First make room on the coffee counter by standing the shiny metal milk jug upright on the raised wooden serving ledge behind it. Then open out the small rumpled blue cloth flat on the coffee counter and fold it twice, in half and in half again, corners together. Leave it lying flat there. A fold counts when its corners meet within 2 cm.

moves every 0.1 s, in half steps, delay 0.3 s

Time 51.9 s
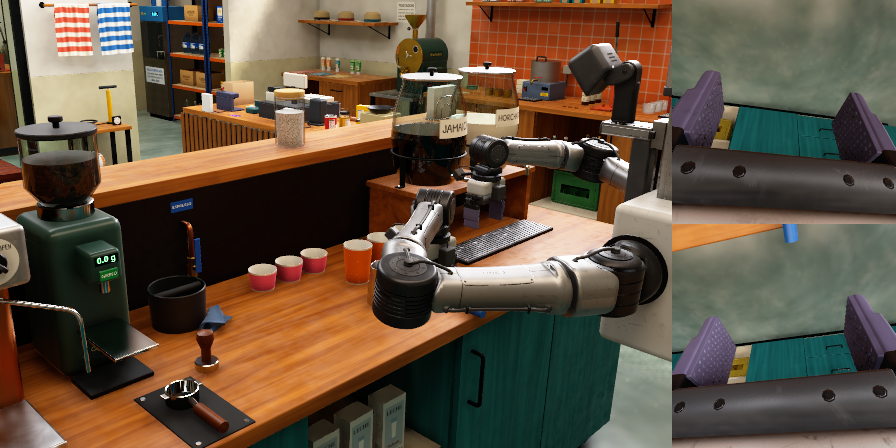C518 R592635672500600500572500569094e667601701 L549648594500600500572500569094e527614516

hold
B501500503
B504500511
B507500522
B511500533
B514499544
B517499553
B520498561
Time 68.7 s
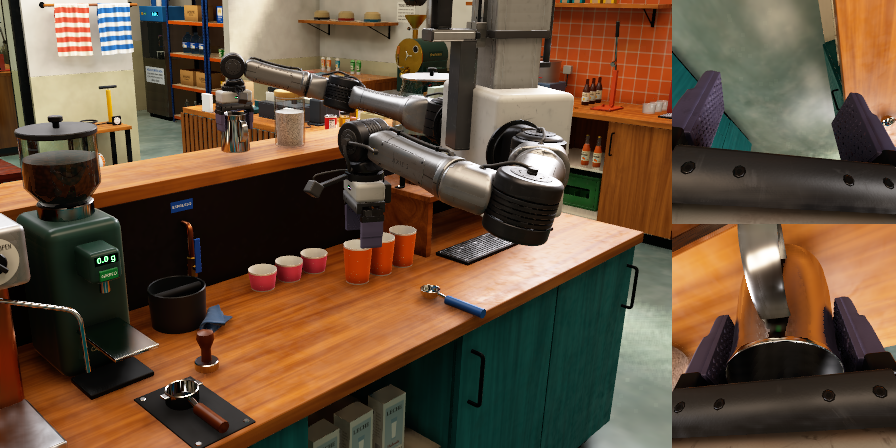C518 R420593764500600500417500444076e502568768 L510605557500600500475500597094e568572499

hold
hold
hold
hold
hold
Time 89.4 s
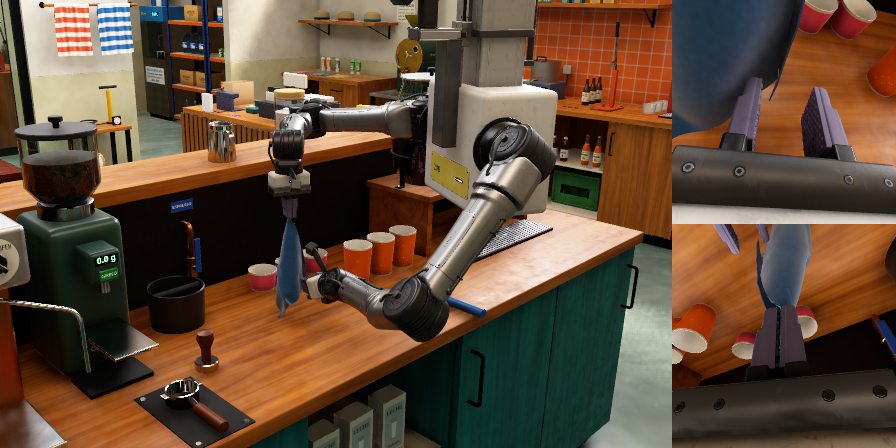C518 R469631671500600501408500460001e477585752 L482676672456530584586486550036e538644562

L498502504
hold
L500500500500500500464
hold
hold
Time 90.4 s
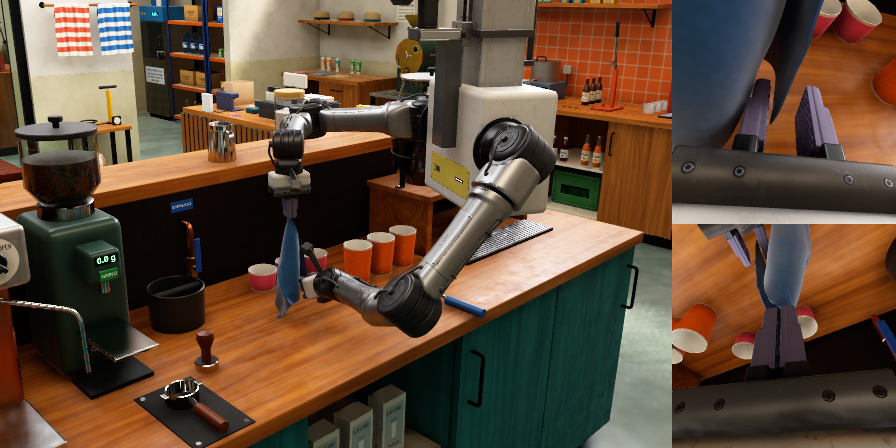C518 R469631671500600501408500460001e477585752 L479679678456530584586486550020e535645568

hold
hold
L499500498
L496500498
L492500495
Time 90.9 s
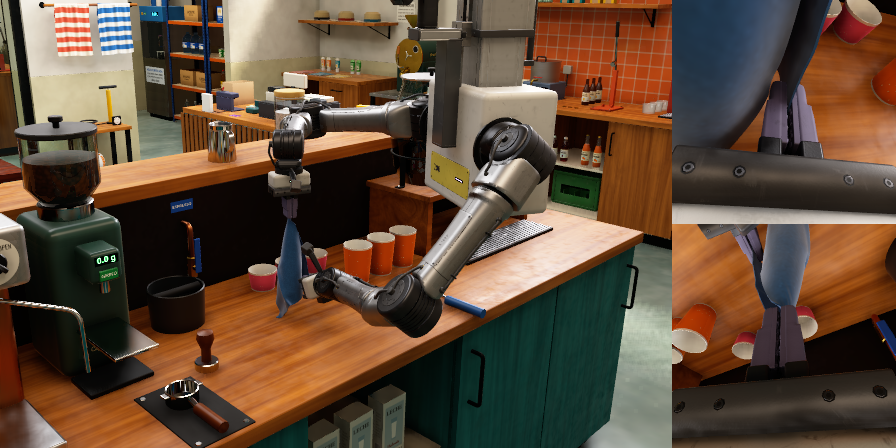C518 R469631671500600501408500460001e477585752 L479679678456530584586486550002e535645568

L491500496
L492502495
hold
hold
hold
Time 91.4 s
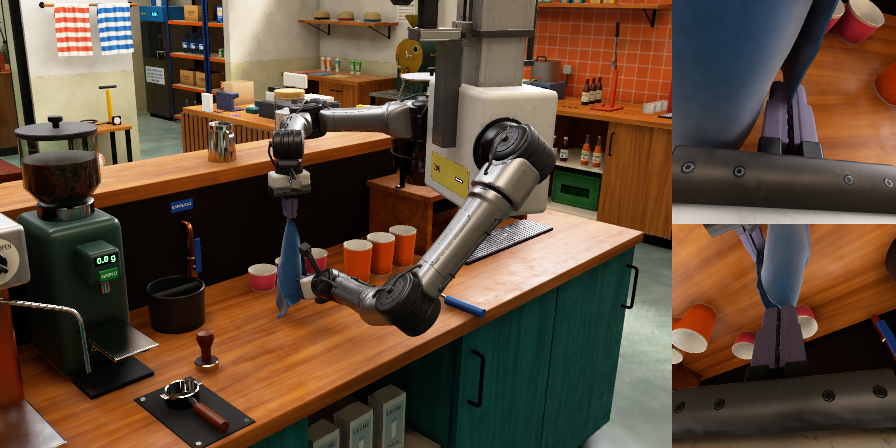C518 R469631671500600501408500460001e477585752 L478679677456530584586486550002e534644568

hold
hold
hold
R497500495500508500500 L501498490496500498500
R492502491500516500500 L504496479490498495500
R489502486500526500500 L504494465486498492500
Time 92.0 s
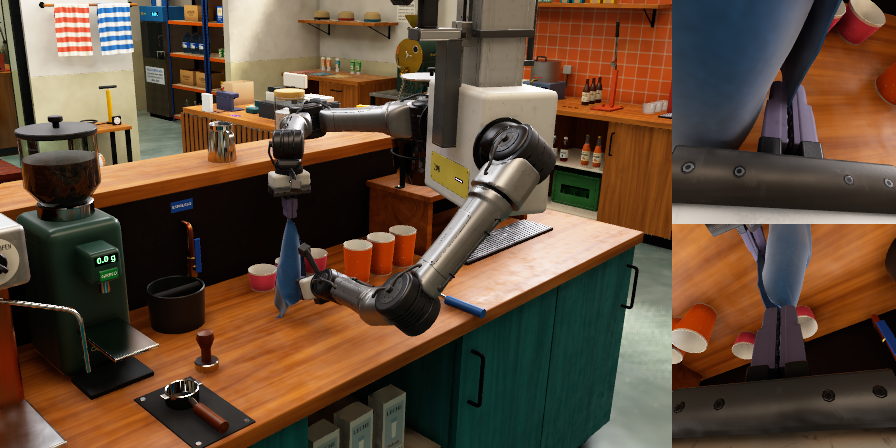C518 R469631671500600501408500460001e477585752 L477679677456530584586486550002e534644568

R488504484500532500500 L506494459485498490500
R484504482500536500500 L505492455482498490500
R484504482500536500500 L505492455481498488500e470444462
R484504482500536500500 L504492456483498487500e469440465
R484504482500536500500 L505490457484498489500e471442468
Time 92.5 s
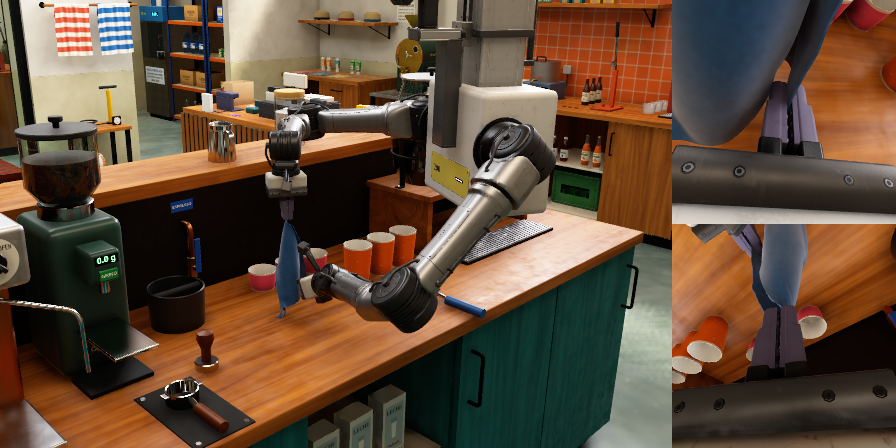C518 R467632669500600501403501477001e476585750 L478678670457540581584487552002e531638561

R484504482500536500500 L505488455482498490500e476442468
R485504483500536500500 L507486454481498488500e478442471
R485504483498534501500 L507486454481498488500
R486506481498534501500 L507484454482498490500
R486506481500536500500 L506482452484498489500
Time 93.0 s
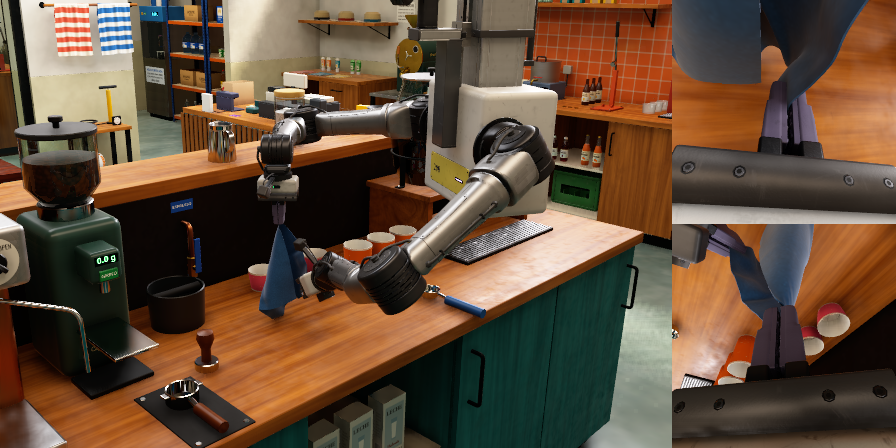C518 R462633664501600501401501511001e474587744 L480675658460557572582487556002e524623552

R484506482500536500500 L505482450483498487500
R484506482501536502500e493498481 L504480453481498488500
R485508483501536502500 L504480453482498490500
R485508483500536500500 L504478453482498490500e486428488
R486508481500536500500 L503478454483498487500e484426493
